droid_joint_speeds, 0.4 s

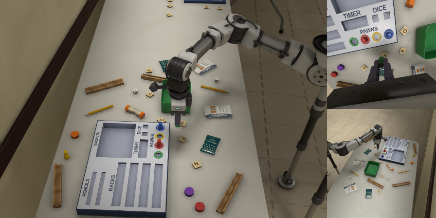R joints 22 106 -89 82 106 -94 60, 777 200 121, -1 0 -100, 1 -100 0, 13. Torso joints 472. Base. Camera 797 1136 1056, 2 -73 -69, -100 -4 1

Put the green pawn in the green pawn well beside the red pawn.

[-0.71, -0.13, -0.20, -0.98, -0.11, -0.01, -0.29, 1.00, 0.000, 0.000, 0.000, 0.000]
